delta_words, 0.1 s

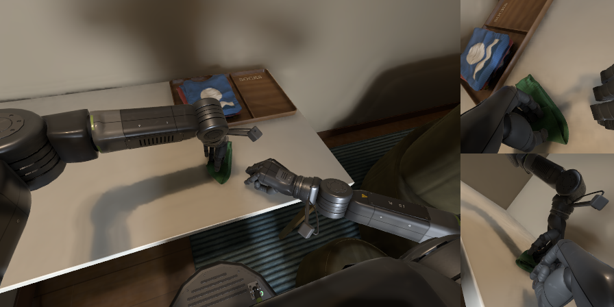R 80 508 281, -53 79 30, -69 -61 40, 0, tips 21 44 81, 18 48 125, 6 44 74, -10 40 66, -22 39 60. L -9 507 341, -5 95 -30, -15 -31 -94, 19, tips 15 -29 125, 21 -64 125, 4 -64 125, -13 -65 122, -28 -67 109. Base. Head -17 49. Camera 1326, 4 80 60, 100 -5 0

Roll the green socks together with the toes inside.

R down 1 tipaway 0t500501501i500501500m500500500r500500500l500501500 L up 1 near 2 open 3t500502499i500497500m500498500r500498500l500498500 B500500500
